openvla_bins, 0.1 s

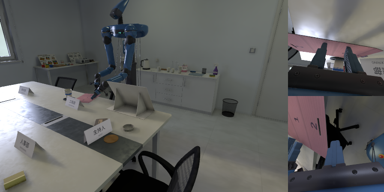R -580 -37 1976, 3 96 -29, -4 29 95, 0. L -558 14 1779, -69 62 36, -20 32 -93, 44. Base. Camera 614, 0 -95 -33

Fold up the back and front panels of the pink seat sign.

128 134 129 128 128 128 0 127 131 129 128 128 128 118 128 128 128
